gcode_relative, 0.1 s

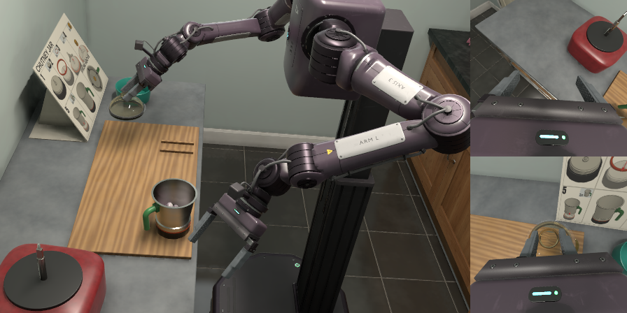R 588 -194 200, 68 18 -71, 25 -97 0, 39. L 313 526 264, 56 43 -71, 61 -80 0, 110. Base. Camera 364 1357 1148, -7 -80 -60, -99 1 10

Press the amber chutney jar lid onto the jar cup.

T1 G91 G1 X-7.2 Y12.5 Z14.3 A-0.1 B0.1 C1.9 S29.3
